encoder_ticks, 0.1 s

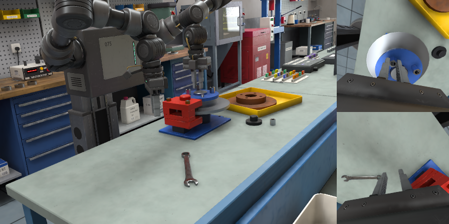R joints 117 23 -111 118 -70 18 130, 460 -160 142, -1 0 -100, -79 61 0, 32. L joints 123 27 -111 134 -66 17 114, 393 180 153, 0 0 -100, 99 16 0, 18. Torso joints 710. Base. Camera 1210 -950 459, -63 72 -29, 76 64 -7
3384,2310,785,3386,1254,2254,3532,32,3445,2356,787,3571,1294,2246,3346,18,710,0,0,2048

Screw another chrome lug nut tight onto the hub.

3384,2310,785,3386,1254,2254,3532,32,3445,2356,786,3570,1295,2246,3033,10,710,0,0,2048
